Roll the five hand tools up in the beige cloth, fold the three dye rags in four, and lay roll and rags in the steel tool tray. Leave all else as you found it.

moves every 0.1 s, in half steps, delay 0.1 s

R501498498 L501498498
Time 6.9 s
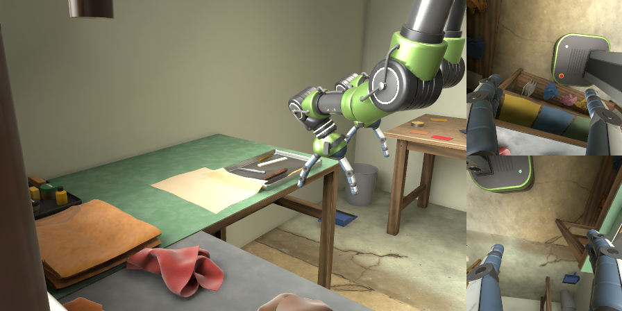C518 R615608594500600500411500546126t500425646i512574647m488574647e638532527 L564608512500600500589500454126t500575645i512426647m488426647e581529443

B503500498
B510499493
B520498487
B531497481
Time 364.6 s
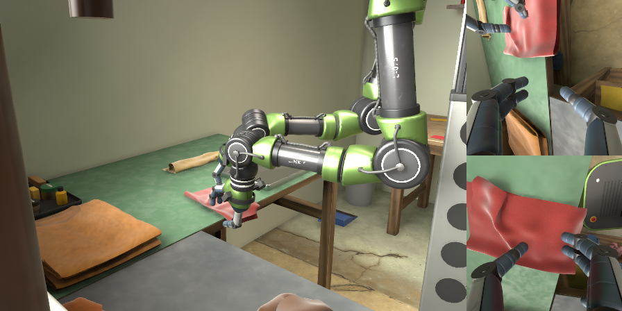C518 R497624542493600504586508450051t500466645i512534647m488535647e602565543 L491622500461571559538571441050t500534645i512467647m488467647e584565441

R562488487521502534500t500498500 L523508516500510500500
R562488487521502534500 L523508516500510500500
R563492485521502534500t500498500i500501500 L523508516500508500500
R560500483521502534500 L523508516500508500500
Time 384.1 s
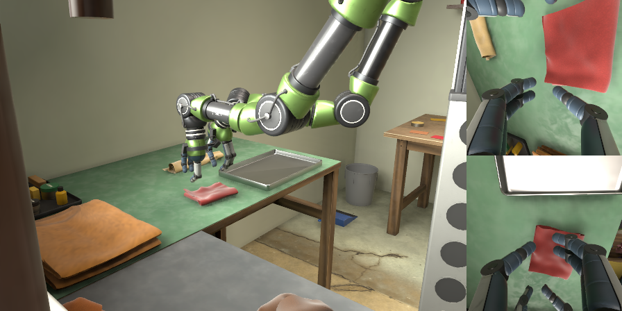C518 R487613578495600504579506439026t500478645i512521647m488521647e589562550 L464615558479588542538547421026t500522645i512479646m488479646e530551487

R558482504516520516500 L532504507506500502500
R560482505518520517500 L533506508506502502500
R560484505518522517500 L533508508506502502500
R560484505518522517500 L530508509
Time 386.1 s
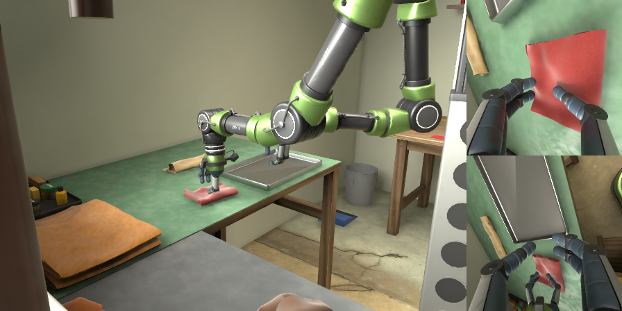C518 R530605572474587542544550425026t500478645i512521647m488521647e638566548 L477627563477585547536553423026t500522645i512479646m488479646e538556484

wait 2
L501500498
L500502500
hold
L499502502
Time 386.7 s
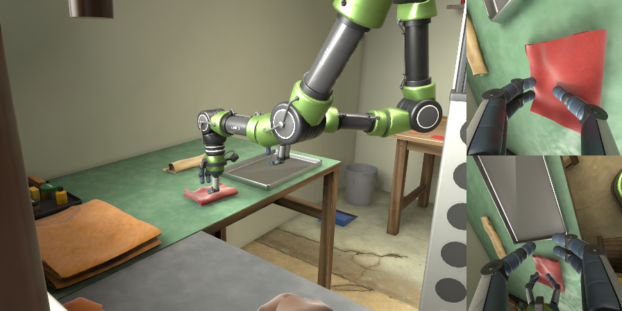C518 R531605572475587543544550425026t500478645i512521647m488521647e638566548 L477627563477585547536553423026t500522645i512479646m488479646e538555484

L500502500
L502502501
hold
hold
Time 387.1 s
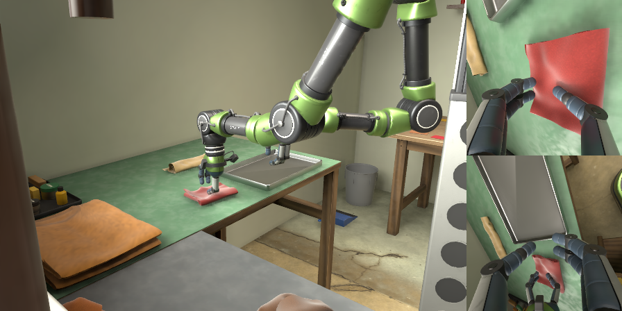C518 R530605572475587543544550425026t500478645i512521647m488521647e638566548 L477628563477585547536553423026t500522645i512479646m488479646e537555485

L501500498
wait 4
L500500500
L499502502
L499502502
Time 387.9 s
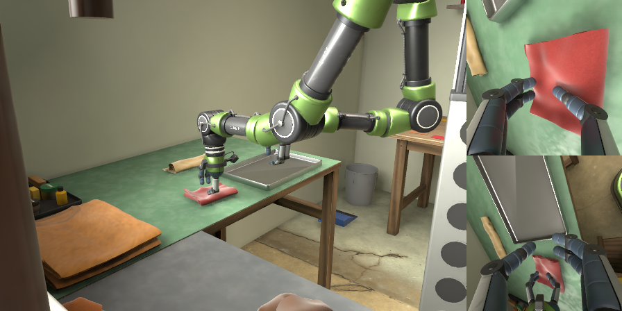C518 R530605572475587543544550425026t500478645i512521647m488521647e638566548 L477628563477585547536553423026t500522645i512479646m488479646e537555485

L499502502
L500504500
L502504501
L502504501
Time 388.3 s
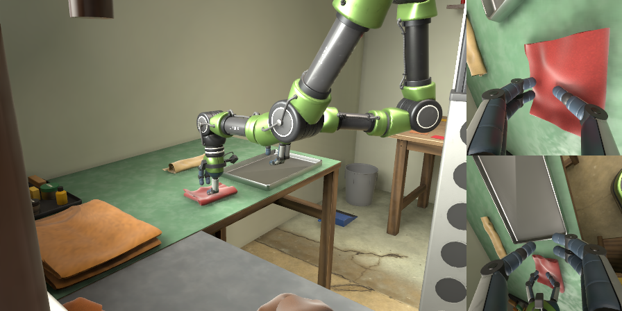C518 R530605572475587543544550425026t500478645i512521647m488521647e638566548 L476628564477585547536553423026t500522645i512479646m488479646e537555485

L501504503
L499504502
Lt500502501
hold
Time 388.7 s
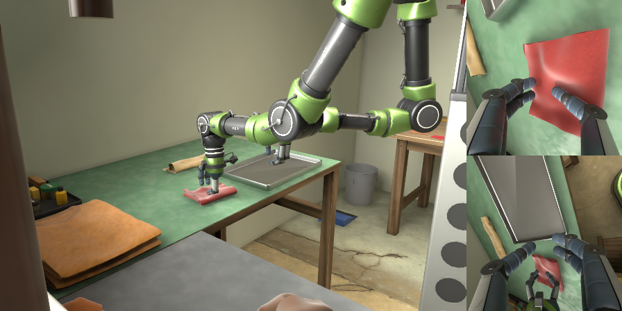C518 R531605572475587543544550425026t500478645i512521647m488521647e638566548 L476629564477585547536553423024t500520645i512479646m488479646e536554486

Lt500503501
hold
Lt500504501
Lt500505502
hold
L499504497t500505502
L498504496
L491504492
L486504488t500506501
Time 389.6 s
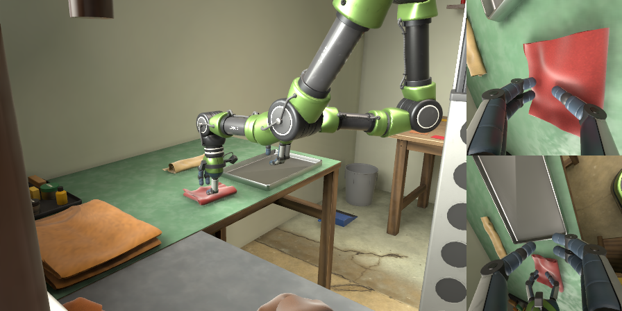C518 R531605572475587543544550425026t500478645i512521647m488521647e638566548 L476629564477585547536553423024t500520645i512479646m488479646e536554486

L483504486
L481506485
L481506482t500507502
L479506481
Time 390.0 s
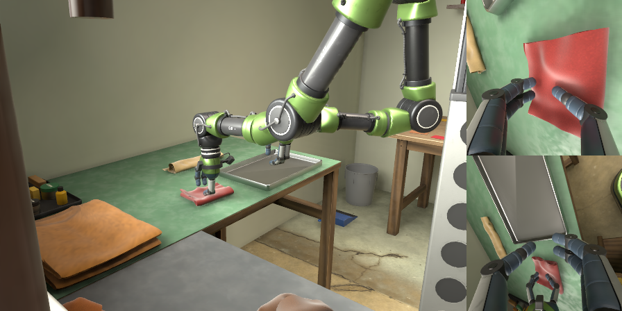C518 R531605572475587543544550425026t500478645i512521647m488521647e638566548 L473629563477585548536553423025t500521645i512479646m488479646e535554486

L479506481
L481508482
L486508485t500508502
L491506489
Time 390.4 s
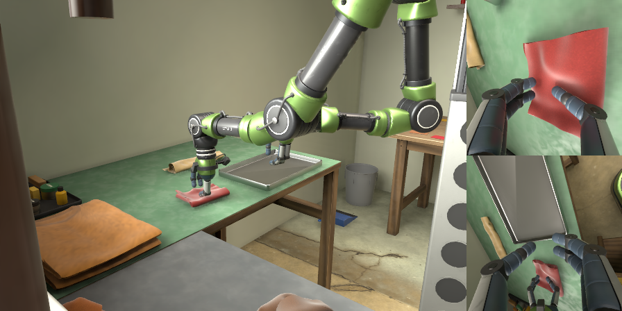C518 R531605572474587543544550425026t500478645i512521647m488521647e638566548 L470629560477585548536553423024t500520645i512479646m488479646e533553485

L494506491
Lt500509502
Lt500510503
hold
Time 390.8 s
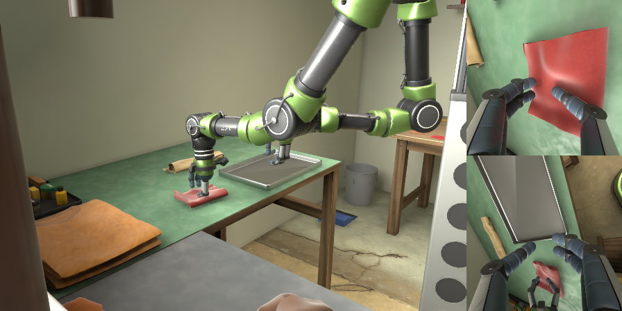C518 R531605572475587543544550425026t500478645i512521647m488521647e638566548 L469629559477585548537553423025t500521645i512479646m488479646e533553485

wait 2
Lt500510502
Lt500511502
L496508492
L489506488500498500500
L478506480
L468508473500496500500
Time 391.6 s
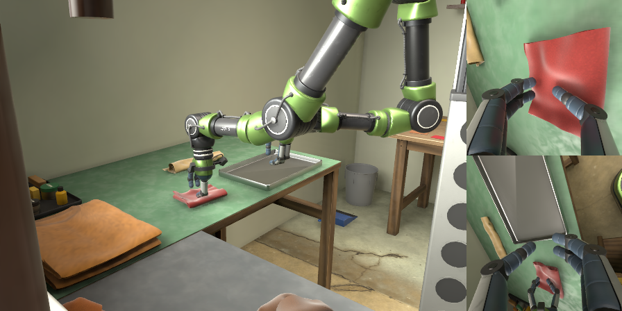C518 R531605572474587543544550425026t500478645i512521647m488521647e638566548 L468629559477585548537553424026t500522645i512479646m488479646e532553485

L460508470t500511502
L457508468500494500500
L455508467
L453508465499494502500
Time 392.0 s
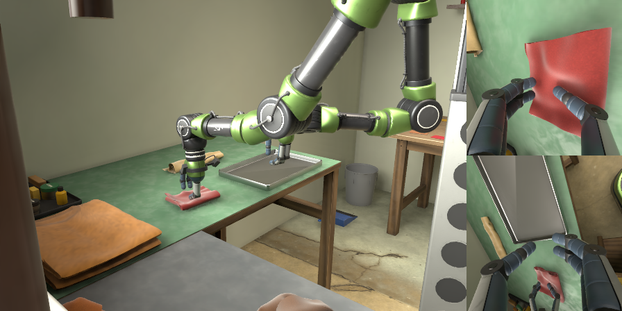C518 R531605572474587543544550425026t500478645i512521647m488521647e638566548 L461628555476585547539553425027t500523645i512479646m488479646e529552484

L455508467
L455508467499494502500t500510502
L456508465
L454508464500496500500t500509502
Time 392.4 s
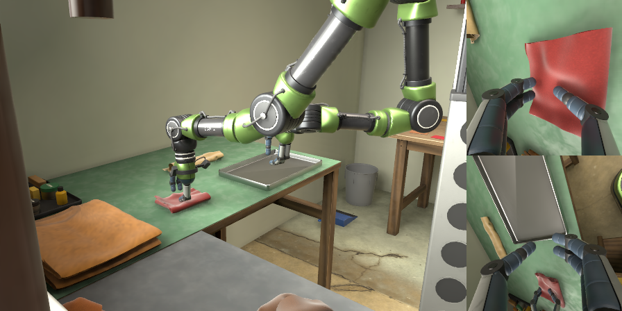C518 R531605572474587543544550425026t500478645i512521647m488521647e638566548 L454628550475585546541553426027t500523645i512479646m488479646e525550484

L453508465500496500500
L455508467499494502500
L455506467499494502500
L456506465t500508502
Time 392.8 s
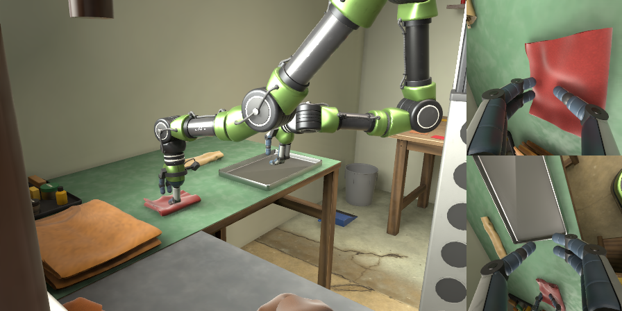C518 R531605572474587543544550425026t500478645i512521647m488521647e638566548 L446628545474585546543553427027t500523645i512479646m488479646e520547483

L456506465500496500500
L455506467502496501500
L455506467500494500500
L457506468499494502500
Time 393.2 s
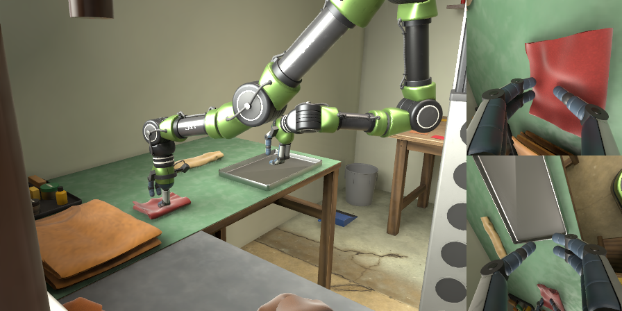C518 R531605572475587543544550425026t500478645i512521647m488521647e638566548 L439628540473585545545553428027t500523645i512479646m488479646e515544483

L458506466t500507502
L463504470499496502500
L469504474
L479504481t500506502
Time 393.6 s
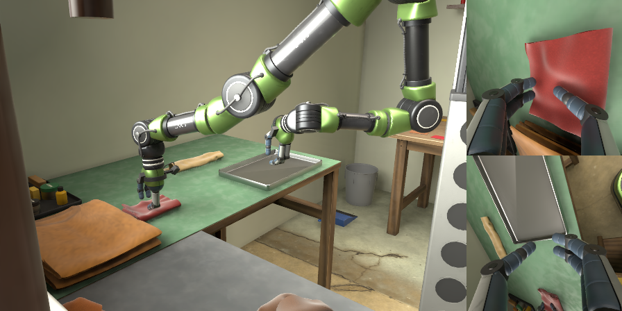C518 R531605572475587543544550425026t500478645i512521647m488521647e638566548 L431628536471585544546553429027t500523646i512479646m488479646e509539483

L491506489500498500500
L497506493
Lt500506502
hold
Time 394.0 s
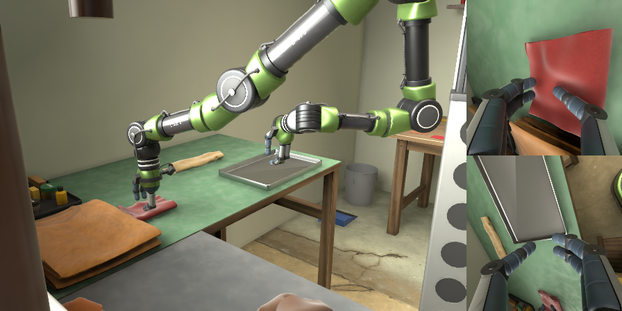C518 R531605572475587543544550425026t500478645i512521647m488521647e638566548 L429628534471585544547553429026t500523646i512479646m488479646e506536483

Lt500506502
L501498498500500500500t500508501i500498500m500499500
L502494497t500513501i500494500m500495500
L505486493t500513501i500495500
L511468484502500501500t500512500
